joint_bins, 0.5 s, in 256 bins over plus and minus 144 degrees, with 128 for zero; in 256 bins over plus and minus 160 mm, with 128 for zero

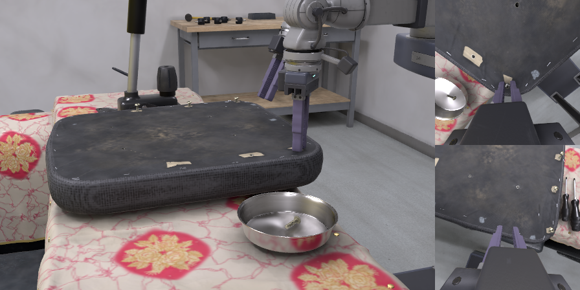R joints -12 21 25 0 -62 0, 596 -54 112, 46 10 -88, 21 -98 0, 22. L joints 6 95 95 0 -90 -48, 638 228 84, 0 0 -100, -68 -73 0, 12. Torso joints 693. Camera 1019 1029 378, -25 -91 -32, -96 27 -1

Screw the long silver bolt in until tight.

128 128 128 128 128 128 71 128 129 129 128 128 75 31 128
